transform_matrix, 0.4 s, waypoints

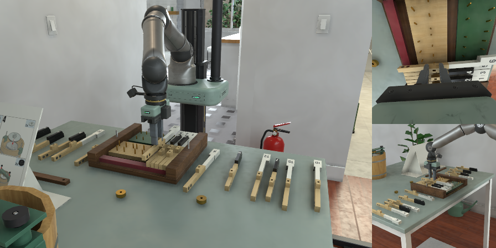R 689 181 83, 0 0 -100, -100 0 0, 25. Base. Camera 1490 601 464, -87 -35 -34, -37 93 0
matrix: 0.004 -1.000 0.000 0.689 -1.000 -0.004 0.002 0.181 -0.002 0.000 -1.000 0.083; gripper: 0.025
base: 0.000 0.000 0.000

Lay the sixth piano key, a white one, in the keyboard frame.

matrix: 0.005 -1.000 0.000 0.689 -1.000 -0.005 0.002 0.181 -0.002 0.000 -1.000 0.072; gripper: 0.013
